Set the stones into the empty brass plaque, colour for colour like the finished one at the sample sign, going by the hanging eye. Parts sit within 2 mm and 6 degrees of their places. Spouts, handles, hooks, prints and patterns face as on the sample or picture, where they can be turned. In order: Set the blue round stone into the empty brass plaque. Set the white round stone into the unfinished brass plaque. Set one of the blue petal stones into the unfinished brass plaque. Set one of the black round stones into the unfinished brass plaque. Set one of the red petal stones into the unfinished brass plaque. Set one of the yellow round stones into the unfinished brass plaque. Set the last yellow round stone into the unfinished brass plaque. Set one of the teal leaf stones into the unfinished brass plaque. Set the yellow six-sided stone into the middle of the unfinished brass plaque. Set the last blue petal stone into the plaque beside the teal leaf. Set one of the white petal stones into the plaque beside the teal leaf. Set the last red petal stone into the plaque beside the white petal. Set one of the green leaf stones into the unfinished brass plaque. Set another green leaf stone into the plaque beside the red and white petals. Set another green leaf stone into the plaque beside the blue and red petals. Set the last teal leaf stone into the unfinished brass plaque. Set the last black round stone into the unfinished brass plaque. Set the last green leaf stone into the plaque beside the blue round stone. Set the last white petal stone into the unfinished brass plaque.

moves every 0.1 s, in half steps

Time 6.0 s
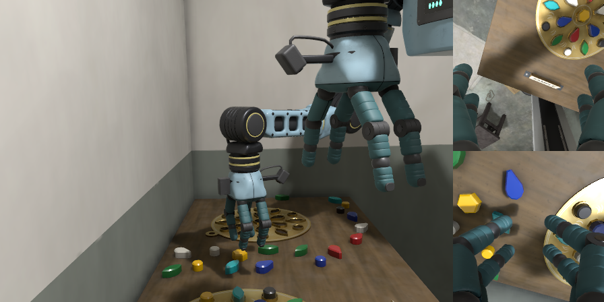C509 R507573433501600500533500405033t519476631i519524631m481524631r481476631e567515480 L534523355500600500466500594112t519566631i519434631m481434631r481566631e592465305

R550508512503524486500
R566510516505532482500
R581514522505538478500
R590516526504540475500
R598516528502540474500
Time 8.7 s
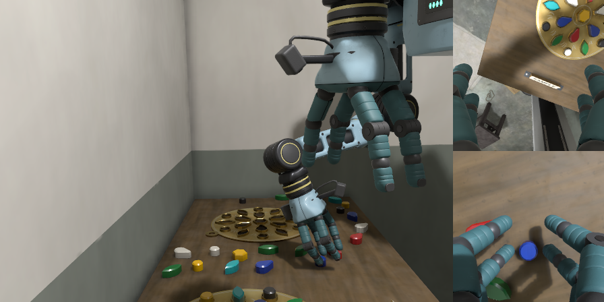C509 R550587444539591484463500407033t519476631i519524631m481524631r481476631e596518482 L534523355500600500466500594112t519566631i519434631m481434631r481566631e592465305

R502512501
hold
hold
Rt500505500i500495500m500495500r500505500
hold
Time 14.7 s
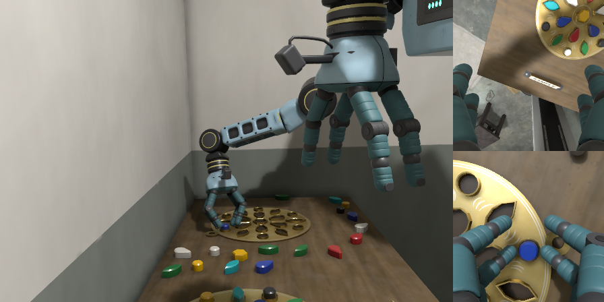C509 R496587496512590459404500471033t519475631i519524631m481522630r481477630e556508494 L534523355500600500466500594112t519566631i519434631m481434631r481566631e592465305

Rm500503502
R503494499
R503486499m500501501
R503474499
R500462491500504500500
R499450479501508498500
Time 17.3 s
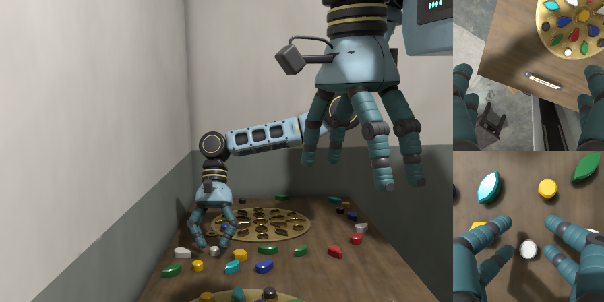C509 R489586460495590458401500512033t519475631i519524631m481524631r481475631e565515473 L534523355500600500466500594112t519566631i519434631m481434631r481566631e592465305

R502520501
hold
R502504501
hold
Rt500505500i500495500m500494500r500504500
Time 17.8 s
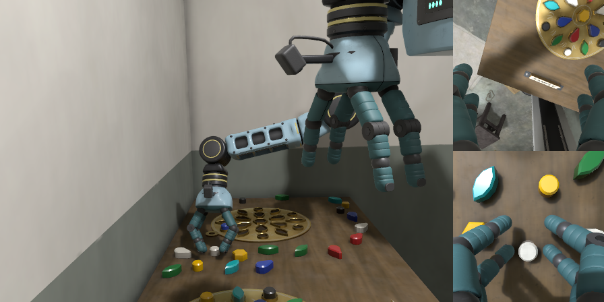C509 R489588460495591458401500512033t519475631i519524631m481524631r481476631e564515473 L534523355500600500466500594112t519566631i519434631m481434631r481566631e592465305

hold
Rt500505500r500504500
Rt500504500i500496500m500496500r500504500
Rt500503500r500504500
Rt500503499i500496499m500495498r500504499
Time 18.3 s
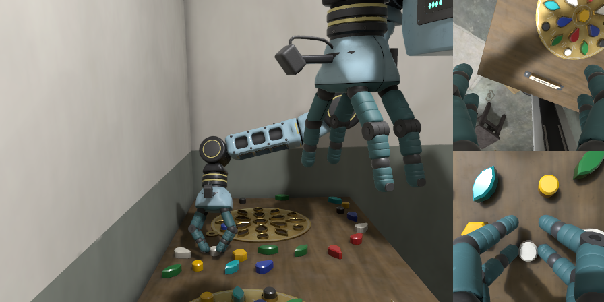C509 R489588460495591458401500512019t519483631i519518631m481518631r481481631e564515473 L534523355500600500466500594112t519566631i519434631m481434631r481566631e592465305

R503498499t500507497i500489496m500487495r500511496
R503488499t500512495i500482492m500480491r500518492
R504474502t500509496i500486494m500482492r500517493
R510458507t500504499i500493498m500484494r500515495
R519448519t500491504i500512505m500501501r500501501
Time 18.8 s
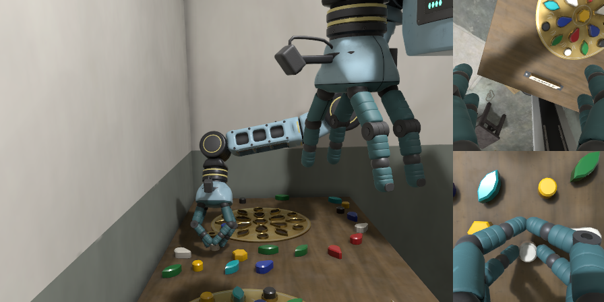C509 R489584460495591458401500512000t519491628i519505626m481516630r481482630e565515473 L534523355500600500466500594112t519566631i519434631m481434631r481566631e592465305

R538448540i500512505
R556452561m500501501r500502501
R575462582r500503500
R588472595r500504500
R597484604500498500500
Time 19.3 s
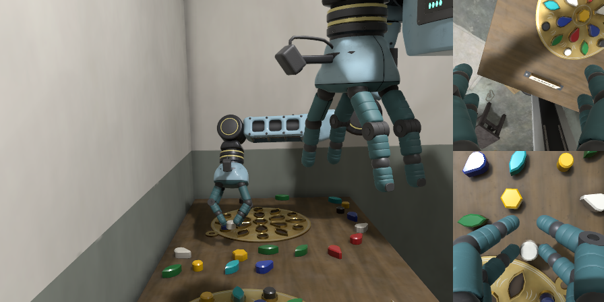C509 R501576474494591458401499513017t519483631i519516631m481519632r481482632e576518478 L534523355500600500466500594112t519566631i519434631m481434631r481566631e592465305

R600492608m500498499
R601498609m500497499r500503499e567500539
R601500609e562496537
R600500608501498498500m500496499
R600500608
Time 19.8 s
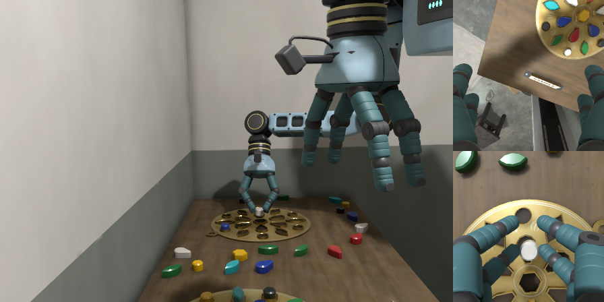C509 R519576495495590458401499512017t519483631i519516631m481519632r481483632e590518485 L534523355500600500466500594112t519566631i519434631m481434631r481566631e592465305

R600500608r500503498
R600500608500498500500m500495498
R596506602r500504498
R589512593500498500500m500495498
R574522579
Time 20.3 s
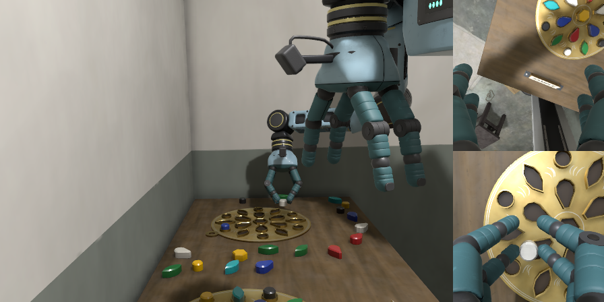C509 R537577515495590457401499510017t519483631i519516631m481518631r481482631e600515493 L534523355500600500466500594112t519566631i519434631m481434631r481566631e592465305

R558526562501498498500
R540526541m500495499
R526520525r500505499
R512512511
R506506505m500494498
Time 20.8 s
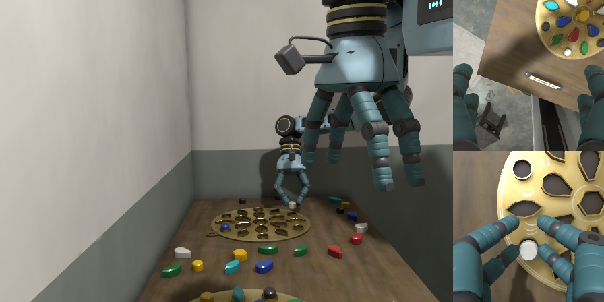C509 R544582522496590458400500510017t519483631i519516631m481518631r481482631e602513497 L534523355500600500466500594112t519566631i519434631m481434631r481566631e592465305

hold
Rr500506498
hold
Rm500494498
R501500498
R503506499500498500500
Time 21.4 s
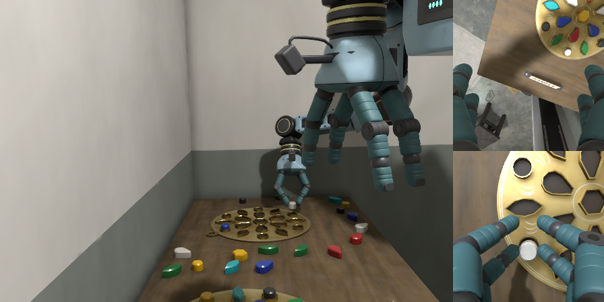C509 R544582523496591458400500510017t519483631i519516631m481517631r481482631e602513498 L534523355500600500466500594112t519566631i519434631m481434631r481566631e592465305

R503516499
R502522501500496500500r500507498
R500524500m500493498
R500520500
R503514499t500494500i500507500m500500498r500501498
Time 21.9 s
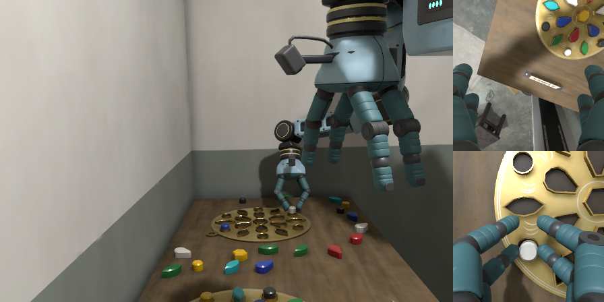C509 R544586523497590458400500508017t519483631i519516631m481517631r481482631e600513498 L534523355500600500466500594112t519566631i519434631m481434631r481566631e592465305

R503508499t500492500i500508500m500502498r500498498
R503504499t500494500m500503499r500497499
Rm500504500r500496499
Rm500504501r500496501
R503498499m500504501r500496501
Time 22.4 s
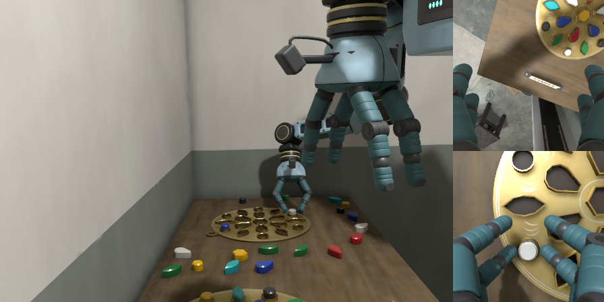C509 R544587523497591458400500508032t519476631i519524631m481522630r481478630e600513498 L534523355500600500466500594112t519566631i519434631m481434631r481566631e592465305

R503494499
R503484499
R504472500
R511458497
R523450494499498502500t500498500i500502500m500502500r500498500
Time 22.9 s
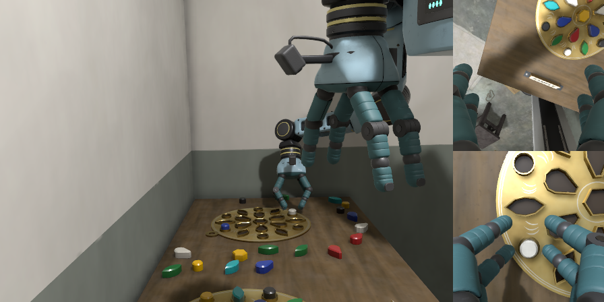C509 R544584523497591458400500508032t519476631i519524631m481524631r481476631e602513498 L534523355500600500466500594112t519566631i519434631m481434631r481566631e592465305

R547450488499494502500e546496481
R570458482500492500500
R593472476500488500500
R610484471500488500500
R618494469498486499500
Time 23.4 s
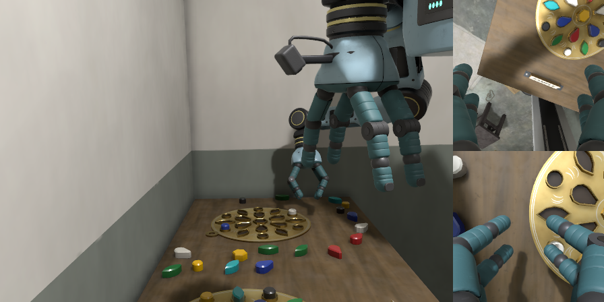C509 R557576520499591458400500503036t519474631i519526631m481526631r481474631e614511493 L534523355500600500466500594112t519566631i519434631m481434631r481566631e592465305

R622498469498486499500
R617504470498486499500
R610508471498486499500
R592516475498486499500
R573524481500488500500
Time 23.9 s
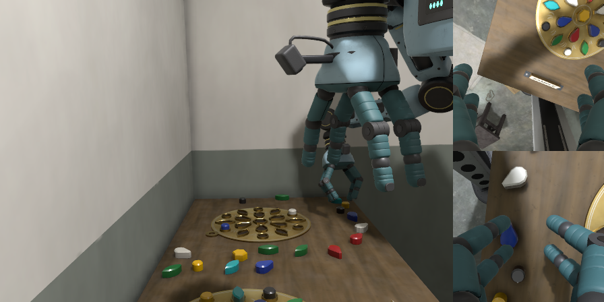C509 R579577514503591458400500493036t519474631i519526631m481526631r481474631e628504485 L534523355500600500466500594112t519566631i519434631m481434631r481566631e592465305

R549526487500492500500
R531522493500494500500
hold
R507506499
R504502500
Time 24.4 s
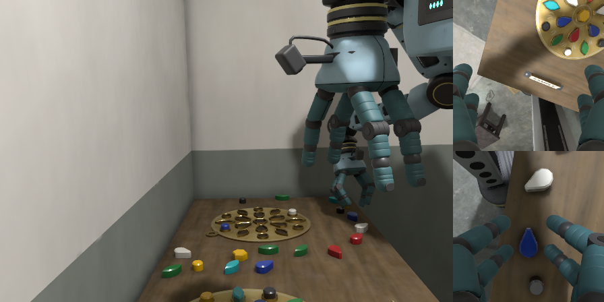C509 R585581513504591458401500489036t519474631i519526631m481526631r481474631e631503483 L534523355500600500466500594112t519566631i519434631m481434631r481566631e592465305

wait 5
R500500500
hold
R500502500
hold
hold
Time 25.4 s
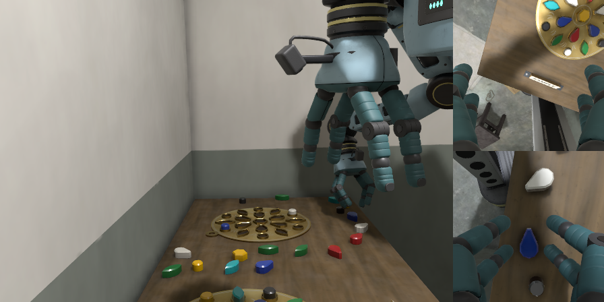C509 R585581513505591458401500489036t519474631i519526631m481526631r481474631e631503483 L534523355500600500466500594112t519566631i519434631m481434631r481566631e592465305

R502500501
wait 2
R501512498500502500500
R501524498
R501534498
R501534498
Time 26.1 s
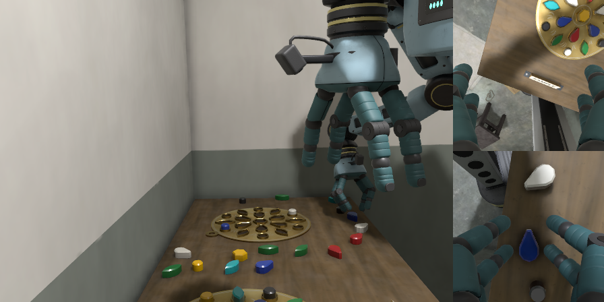C509 R585585512504590458401500490036t519474631i519526631m481526631r481474631e630504484 L534523355500600500466500594112t519566631i519434631m481434631r481566631e592465305

R500528500
R502522501
R502512501
hold
hold
Rt500505500i500495500m500496500r500505500
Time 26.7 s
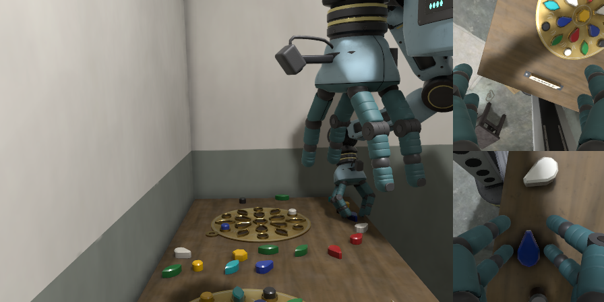C509 R585588512504591458401500490036t519474631i519526631m481526631r481474631e628505484 L534523355500600500466500594112t519566631i519434631m481434631r481566631e592465305

hold
Rt500505500m500496500
Rt500504500i500496500m500496500r500504500
Rt500502499
Rt500510497i500486496m500486496r500514496
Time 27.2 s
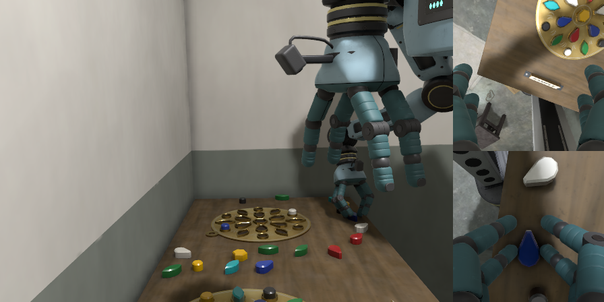C509 R585588512504591458401500490023t519481631i519520631m481521631r481480631e628505484 L534523355500600500466500594112t519566631i519434631m481434631r481566631e592465305

Rt500516493i500476489m500475489r500525489
Rt500516493i500475488m500473487r500527487
R502498501t500493503i500509504m500499501r500500501
R502488501m500500501
R500476500e505498491
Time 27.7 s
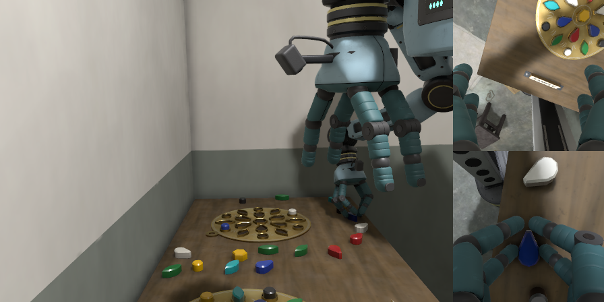C509 R585588512504591458401500490010t519486630i519512629m481520631r481480632e628505484 L534523355500600500466500594112t519566631i519434631m481434631r481566631e592465305

R492460503m500498500
R479450505500502500500
R454448510500504500500i500501500m500497499r500503499
R430452513
R402464519498506499500m500496499r500504499
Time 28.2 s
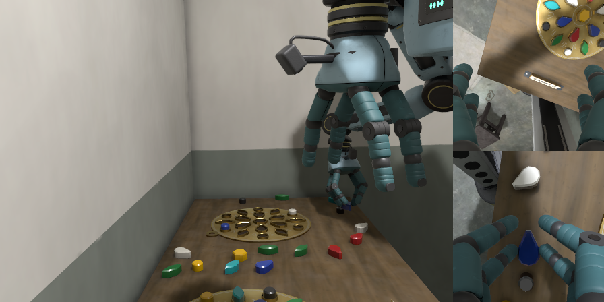C509 R580579513504591458400500491020t519482631i519518631m481520632r481480632e628505485 L534523355500600500466500594112t519566631i519434631m481434631r481566631e592465305

R384476523
R373486527499506502500r500504499
R371494528499506502500m500496499
R372496526501506503500r500505498
R372498526502508501500
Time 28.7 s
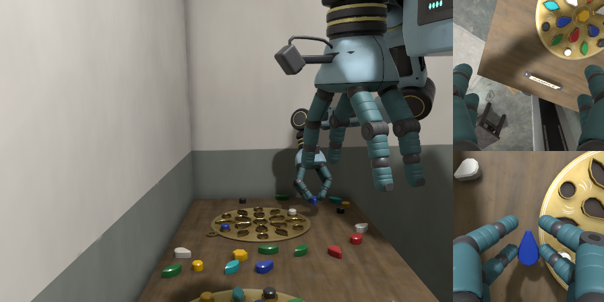C509 R556576518502590457400500495020t519482631i519518631m481520632r481480632e613511494 L534523355500600500466500594112t519566631i519434631m481434631r481566631e592465305

R372498526m500495499r500505498
R371498528502508501500
R376504526r500505498
R386510524502508501500m500494498
R405520518r500506499
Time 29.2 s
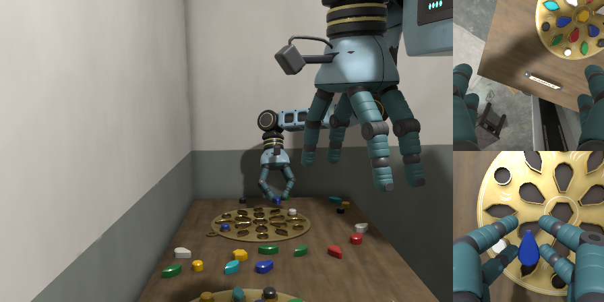C509 R531577522501590457400501499020t519482631i519518631m481520632r481481631e591513502 L534523355500600500466500594112t519566631i519434631m481434631r481566631e592465305

R427524514502506501500
R452524511m500494498
R472518506501504503500
R487512503
Rm500493498r500507498
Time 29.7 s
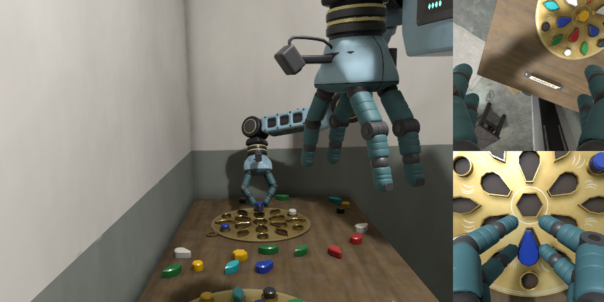C509 R520582524499590457400500502020t519482631i519518631m481519631r481481632e580511505 L534523355500600500466500594112t519566631i519434631m481434631r481566631e592465305

hold
hold
hold
Rr500508497
hold
R504498497
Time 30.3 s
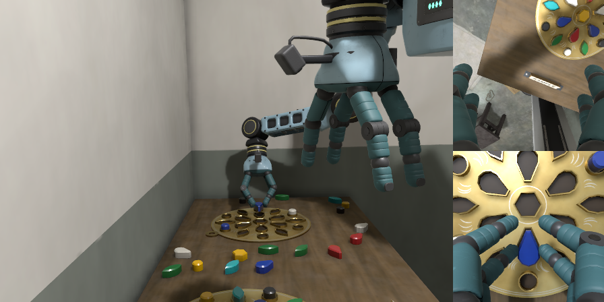C509 R520582524499591458400500503020t519482631i519518631m481519631r481481631e580511505 L534523355500600500466500594112t519566631i519434631m481434631r481566631e592465305

Rm500492498
hold
Rm500492497r500508498
hold
Rm500491497
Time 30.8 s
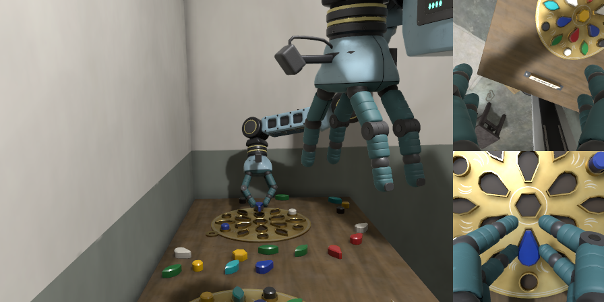C509 R520582524499591458400500503020t519482631i519518631m481519631r481481631e581511505 L534523355500600500466500594112t519566631i519434631m481434631r481566631e592465305

hold
Rr500509497
R502504501500498500500
R502512501
R502520501r500510497
R502522501
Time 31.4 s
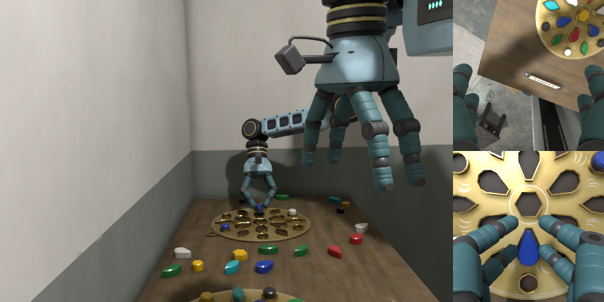C509 R520584524499590457400500502020t519482631i519518631m481519631r481481631e580511505 L534523355500600500466500594112t519566631i519434631m481434631r481566631e592465305

R502520501m500491497
R503514499t500494500i500506500m500497498r500504498
Rt500492500i500508500m500500498r500500498
Rm500501498r500499498
Rm500502499r500498499
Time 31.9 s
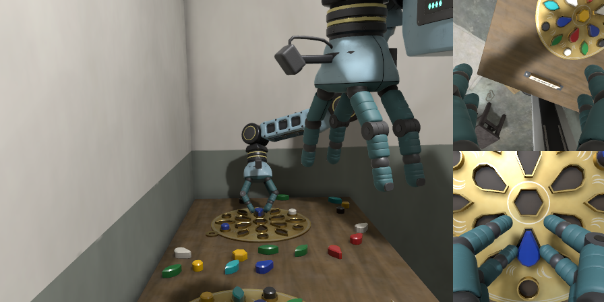C509 R520587524499590457400500502033t519475631i519524631m481520630r481480630e578511505 L534523355500600500466500594112t519566631i519434631m481434631r481566631e592465305

Rm500502500r500498500
Rm500503501r500497501
Rm500504501r500496501
Rm500504501r500496501
R502494501
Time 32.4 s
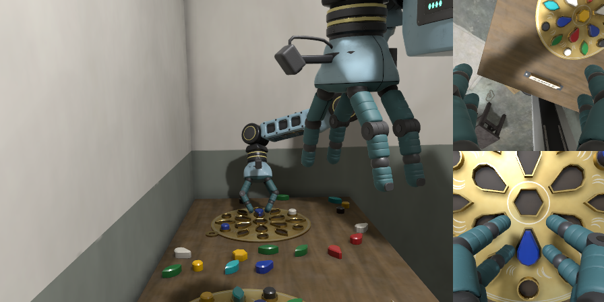C509 R520587524499590457400500502036t519474631i519526631m481524630r481476631e578511505 L534523355500600500466500594112t519566631i519434631m481434631r481566631e592465305

R503484499
R504472500
R513458500e522504493
R530450500500498500500i500499500m500499500r500501500
R555450499t500504499i500493498m500494499r500506499
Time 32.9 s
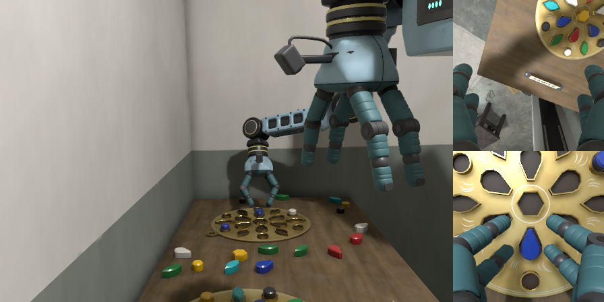C509 R521581524499591458400500502036t519474631i519526631m481526631r481475631e582511504 L534523355500600500466500594112t519566631i519434631m481434631r481566631e592465305

R582460502500496500500t500501500i500499500m500500501r500501500
R611474503t500505499i500493498m500494498r500506498
R631486503498494499500t500499501i500502501m500501501r500498501
R644494505498494499500r500498501
R649498503498494499500m500503501
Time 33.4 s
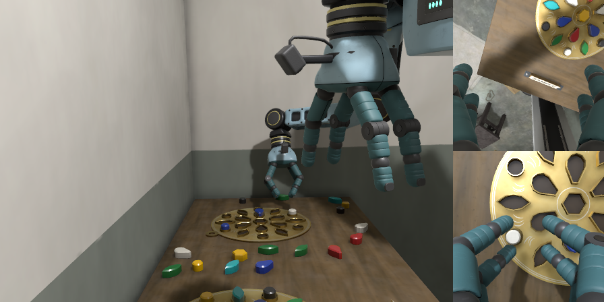C509 R541576525500591458400499499030t519476631i519523631m481523631r481477631e599512501 L534523355500600500466500594112t519566631i519434631m481434631r481566631e592465305

R650498506500494500500t500499500
R648500505500494500500
R642502504e585476467
R631508503498494499500e570476469
R611516503
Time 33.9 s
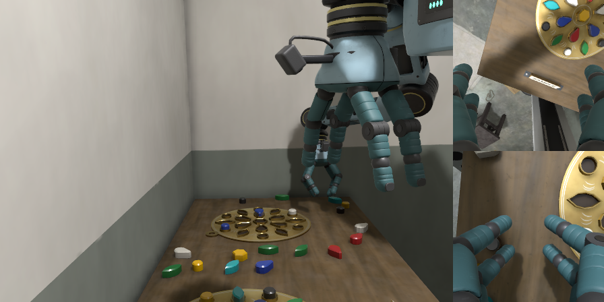C509 R569577527501591458400499495033t519475631i519524631m481525631r481476631e618507496 L534523355500600500466500594112t519566631i519434631m481434631r481566631e592465305

R587524502499494497500
R559524504
R536522501
R518514500
hold
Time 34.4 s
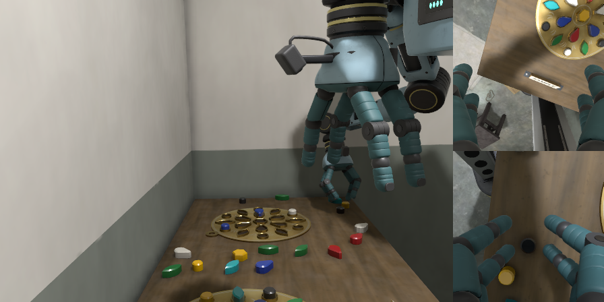C509 R581581528503590457400500493033t519475631i519524631m481525631r481476631e623505494 L534523355500600500466500594112t519566631i519434631m481434631r481566631e592465305

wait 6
R502500501
hold
hold
hold
R501512498500504500500
R499526497500506500500
